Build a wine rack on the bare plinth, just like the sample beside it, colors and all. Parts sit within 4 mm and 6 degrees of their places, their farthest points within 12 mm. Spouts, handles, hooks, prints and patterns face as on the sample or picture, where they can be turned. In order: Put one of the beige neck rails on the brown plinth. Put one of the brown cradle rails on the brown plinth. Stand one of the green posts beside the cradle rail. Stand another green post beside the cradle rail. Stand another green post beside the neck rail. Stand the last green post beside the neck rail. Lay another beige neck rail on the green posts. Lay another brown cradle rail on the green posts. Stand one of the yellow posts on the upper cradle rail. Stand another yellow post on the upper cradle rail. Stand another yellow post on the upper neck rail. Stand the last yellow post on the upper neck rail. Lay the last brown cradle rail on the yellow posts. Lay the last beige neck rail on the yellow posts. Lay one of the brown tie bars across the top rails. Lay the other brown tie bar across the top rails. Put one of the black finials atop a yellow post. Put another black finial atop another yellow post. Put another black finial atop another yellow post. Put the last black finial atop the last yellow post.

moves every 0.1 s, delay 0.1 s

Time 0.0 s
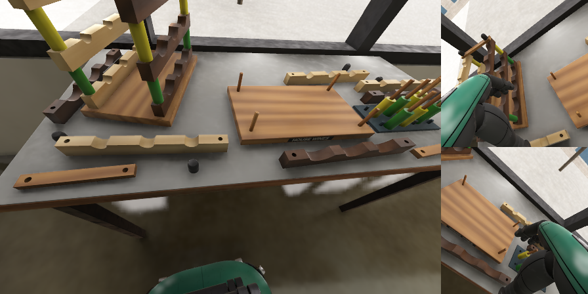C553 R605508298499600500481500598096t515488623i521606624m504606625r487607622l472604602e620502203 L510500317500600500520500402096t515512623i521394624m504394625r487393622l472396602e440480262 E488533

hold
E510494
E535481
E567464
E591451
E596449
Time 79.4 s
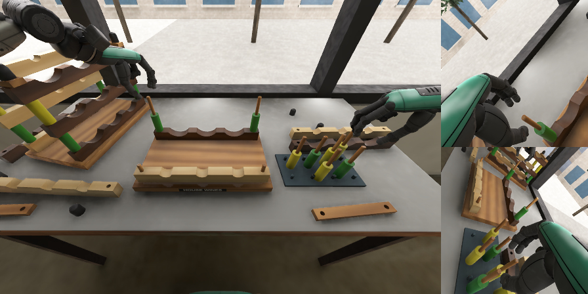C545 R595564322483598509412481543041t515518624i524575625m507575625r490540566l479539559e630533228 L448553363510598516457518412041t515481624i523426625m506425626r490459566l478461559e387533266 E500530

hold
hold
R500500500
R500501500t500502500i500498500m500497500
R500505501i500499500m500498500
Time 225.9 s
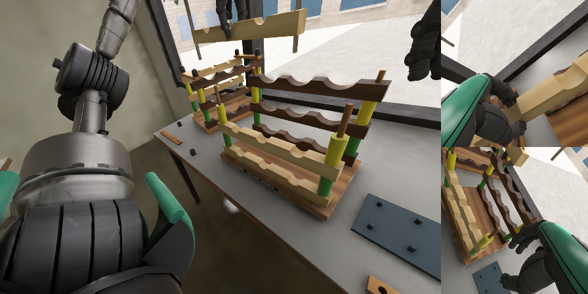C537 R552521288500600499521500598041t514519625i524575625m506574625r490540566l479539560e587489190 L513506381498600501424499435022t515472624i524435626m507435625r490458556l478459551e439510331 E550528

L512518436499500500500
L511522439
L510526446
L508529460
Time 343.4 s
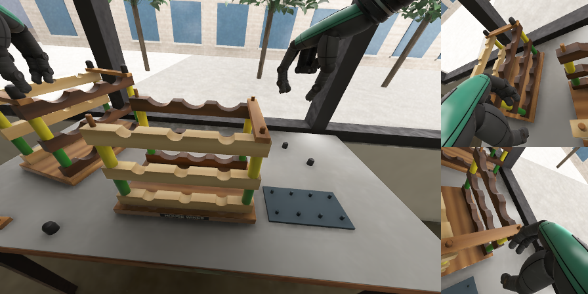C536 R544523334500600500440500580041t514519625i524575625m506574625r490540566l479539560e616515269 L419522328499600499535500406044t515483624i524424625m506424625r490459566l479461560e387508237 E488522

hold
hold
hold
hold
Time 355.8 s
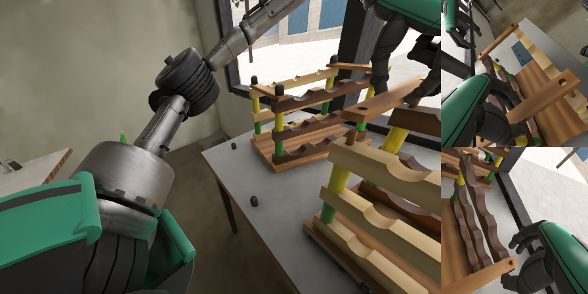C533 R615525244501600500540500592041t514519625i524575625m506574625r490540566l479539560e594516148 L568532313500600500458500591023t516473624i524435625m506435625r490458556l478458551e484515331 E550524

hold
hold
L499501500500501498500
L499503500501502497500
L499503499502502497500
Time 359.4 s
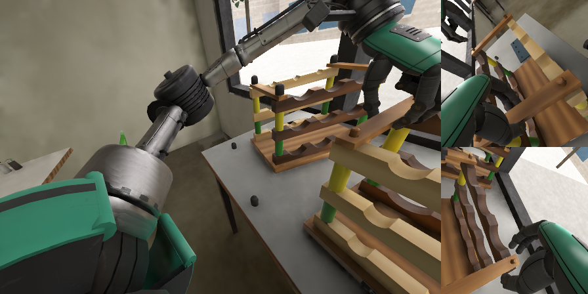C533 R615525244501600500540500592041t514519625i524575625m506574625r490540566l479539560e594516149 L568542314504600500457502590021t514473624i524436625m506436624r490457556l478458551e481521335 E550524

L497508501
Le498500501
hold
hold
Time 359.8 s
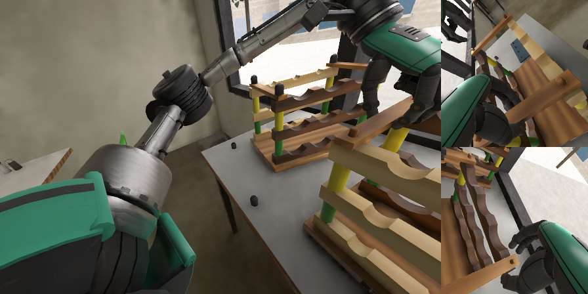C533 R615525244501600500540500592041t514519625i524575625m506574625r490540566l479539560e594516149 L568541314504600500457502590021t514472624i524436625m507436624r490457556l478458551e480521335 E550524

hold
L497508502
L496508502
L496508502
hold
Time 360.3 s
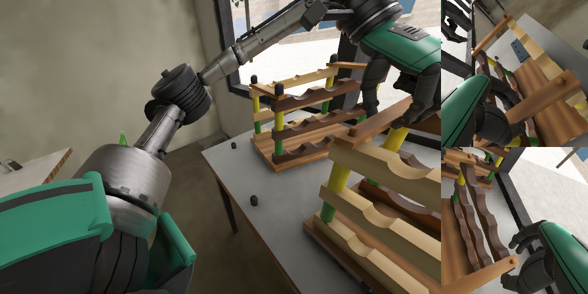C533 R615525244501600500540500592041t514519625i524575625m506574625r490540566l479539560e594516149 L567541314504600500457502590021t514472624i524436625m507436625r490457556l478458551e479520335 E550524

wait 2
E493499
E470497
E436494
E401491
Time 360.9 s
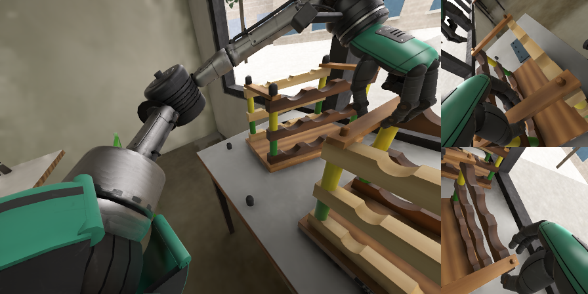C534 R614525250501600500535500594041t514519625i524575625m506574625r490540566l479539560e598516154 L563541317504600500452502588021t514472624i524436625m507436625r490457556l478458551e473520333 E547524

E375488
E363487
E367487
E388489
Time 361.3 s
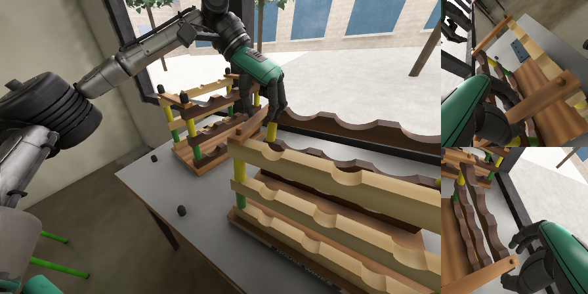C535 R591524300501600500487500599041t514519625i524575625m506574625r490540566l479539560e622515207 L514540335504600502417502555021t514472624i524436625m507436625r490457556l478458551e428519307 E519521

E422493
hold
hold
hold
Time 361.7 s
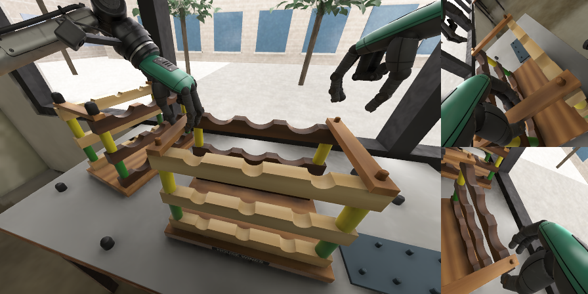C535 R564524324500600500457500590041t514519625i524575625m506574625r490540566l479539560e622515245 L480541333503600503404502526021t514472624i524436625m507436625r490457556l478458551e407520280 E500520

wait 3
Lt505467487i498516495
L498504499t502483495i499508498m499509497
L500500499500500500500t500501500i500499500m500501500
Lm500499500
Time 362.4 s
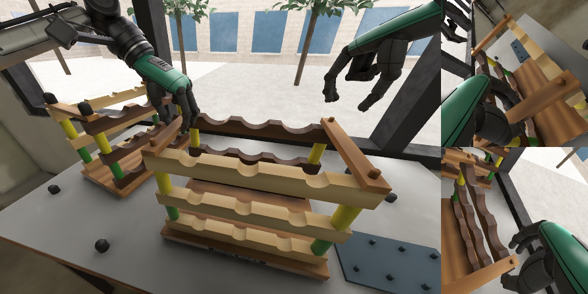C535 R563524324501600500455500590041t514519625i524575625m506574625r490540566l479539560e622515247 L479540332503600503403502525024t514473624i524435625m506435625r490457556l478458551e406519278 E499520

Lt500501500i500498500m500498500
Lt500501500i500498500m500498500
L500498500t500503500i500497500m500497500
L500493500t501509500i500491500m500492500r500500503l500501501
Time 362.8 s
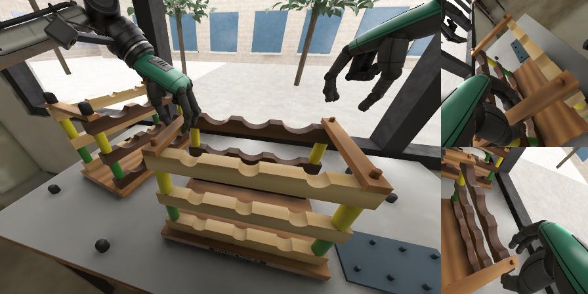C535 R563524324501600500455500590041t514519625i524575625m506574625r490540566l479539560e623515247 L479541332503600503403502525028t513475624i524432625m506432625r490457556l478458551e406520278 E499520

L498485499500499500500m500492500r500502506l500502505
L487477495500493500500t501505500i500495500r500501503l500501504
L474474490500487500500r500502505l501501506e479490479
L456488483500483500500r500502503e463498467
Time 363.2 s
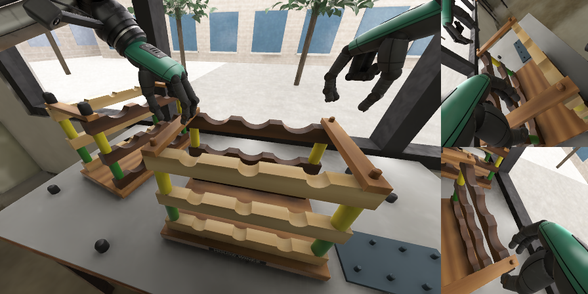C535 R563524324500600500455500590041t514519625i524575625m506574625r490540566l479539560e622515246 L476534331503600504402502519044t514483624i524424625m506424625r490458561l478460555e406518277 E499520

L444507478499481500500r500502503l501501504e454510457
L438523477499479500500r500500502e452520450
L440528478499479500500r500500502l500500501e458522446
L441530481499478500500
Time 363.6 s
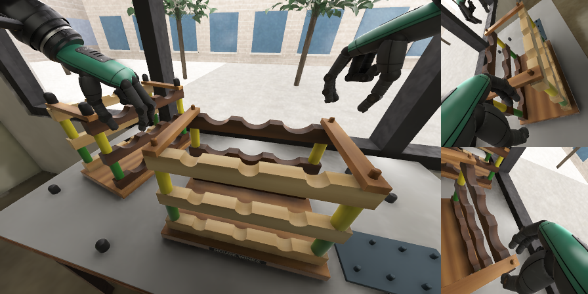C534 R563524324501600500455500590041t514519625i524575625m506574625r490540566l479539560e623516247 L454538323502600504400502492044t515483624i524424625m506424625r490460565l479461559e389521261 E499520

L440531483499477500500
L439531489499476500500
L438531495498475501500
L438531502498475501500
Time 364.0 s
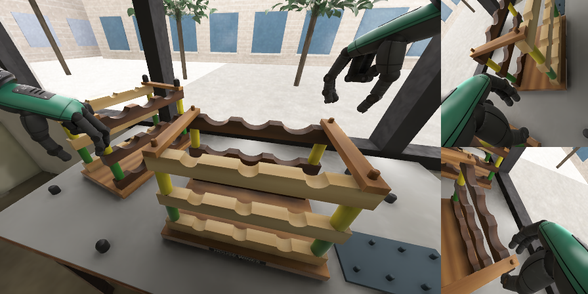C534 R563524324500600500455500590041t514519625i524575625m506574625r490540566l479539560e623516247 L429550318501600503409502460044t515483624i524424625m506424625r490460566l479461560e377531239 E499520

L439530507499475500500
L439530513499476500500
L440529518499476500500
L441529523499477501500
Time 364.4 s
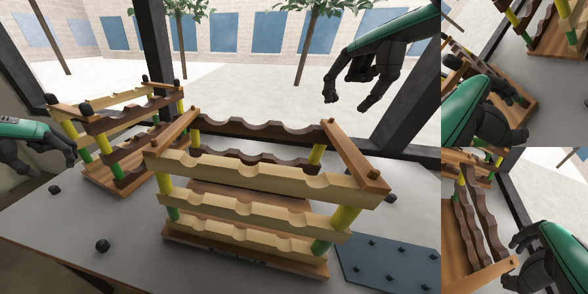C534 R563524324501600500455500590041t514519625i524575625m506574625r490540566l479539560e623516247 L404563321500600501428501431044t515483624i524424625m506424625r490460566l479461560e374536227 E499520

L442528527500478501500
L443528530500479500500
L445529531500480500500
L447532531500481500500
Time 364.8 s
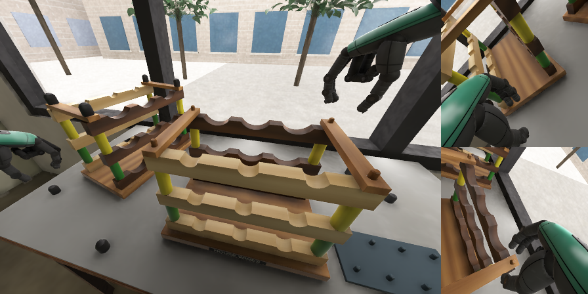C534 R563524324501600500456500590041t514519625i524575625m506574625r490540566l479539560e623516247 L378576334501600500456500410044t515483624i524424625m506424625r490460566l479461560e374537231 E499520

L450536529500482501500e504500527
L460540523500483501500e505501523
L472540517500485501500
L486534510501491501500
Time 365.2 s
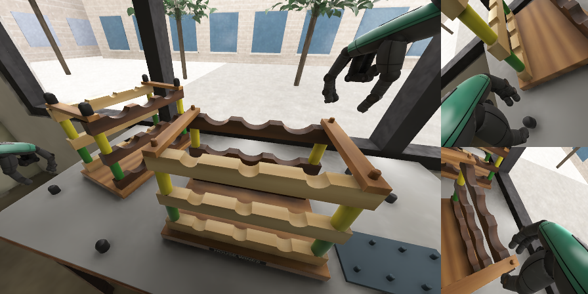C534 R563524324501600500456500590041t514519625i524575625m506574625r490540566l479539560e623516246 L362590342501600499476499403044t515483624i524424625m506424625r490460566l479461560e376537238 E499520

L495523505501496501500
L500511502
hold
hold
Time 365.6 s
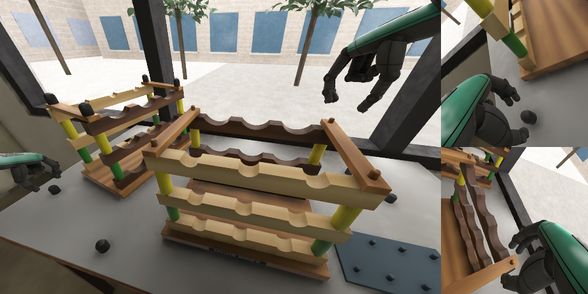C534 R563524324501600500455500590041t514519625i524575625m506574625r490540566l479539560e623516247 L359598344500600499482499402044t515483624i524424625m506424625r490460566l479461560e377539241 E499520

hold
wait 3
L501499500
hold
hold
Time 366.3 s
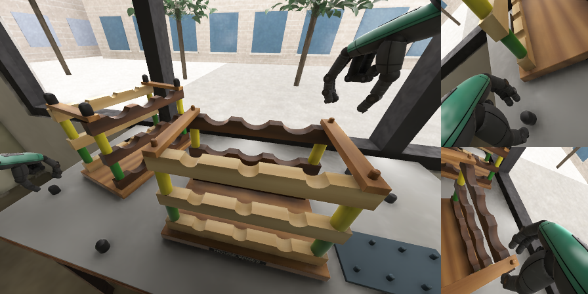C534 R563524324501600500455500590041t514519625i524575625m506574625r490540566l479539560e623516247 L360598344500600499481499402044t515483624i524424625m506424625r490460566l479461560e377539241 E499520

hold
L500504500t500494500i500505500m500505500
L500509500
L500515500t500499500i500500501m500501500
L500518500t501493499i500503500m500503499r500500499l500500499
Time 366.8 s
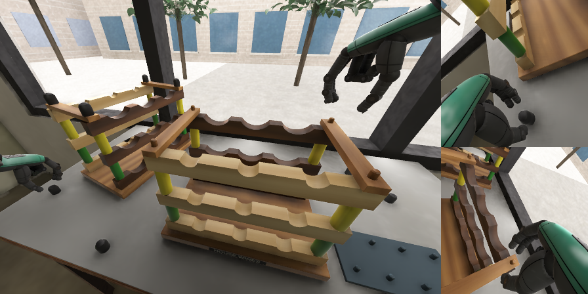C534 R563524324501600500455500590041t514519625i524575625m506574625r490540566l479539560e623516247 L359600344500600499481499402035t515478625i524428625m506428625r490460566l479461560e377539242 E499520

L501517500t500499500i500501500m500501500r500500501l501500500
L501513500t501495499i500504499m500503499r499500500
L500506500t500502501i500500499m500500501r500500501l500500501
Lt500502500i500499500
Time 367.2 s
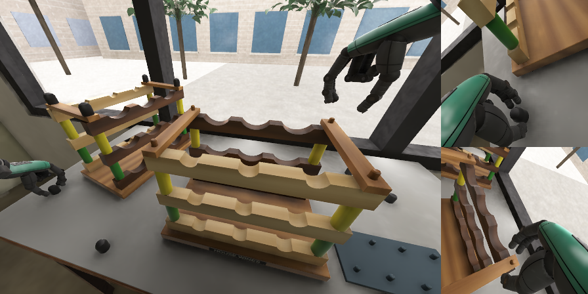C534 R563524324501600500455500590041t514519625i524575625m506574625r490540566l479539560e623516247 L360607344500600499481499402030t515475624i524430625m506430625r490460566l479461560e377541243 E499520

hold
hold
Lt500495500i500504500m500506499
Lt500495500i500505500
Li500505500m500506500
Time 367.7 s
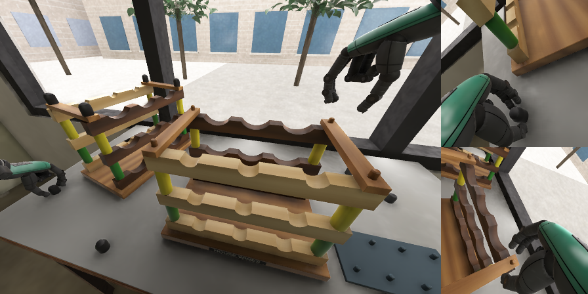C534 R563524324501600500455500590041t514519625i524575625m506574625r490540566l479539560e623516247 L360607344500600499481499402026t515474624i524432625m506434625r490460566l479461560e377541243 E499520

Lt500496500i500505500m500504500
Li500505500m500505500
Lt500501500i500505500m500503500
Lt500497499i500501499m500501499
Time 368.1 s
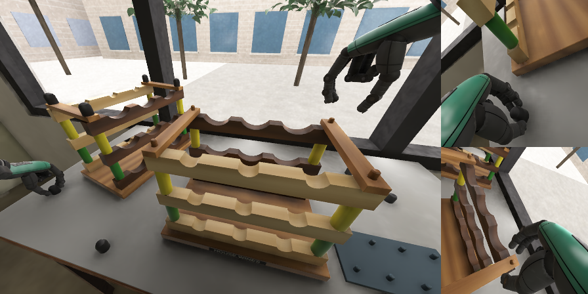C534 R563524324501600500455500590041t514519625i524575625m506574625r490540566l479539560e623516247 L360607344500600499481499402021t515472625i524436626m506437626r490460566l479461560e377541243 E499520

Lt501490498i499502499m500503499r500499498l500500498
Lt501483495i499504498m500505497r500500497l501500497
Lt501484495i499507498m500507497
Lt501485496i499508498m499508497r500500497l501499497
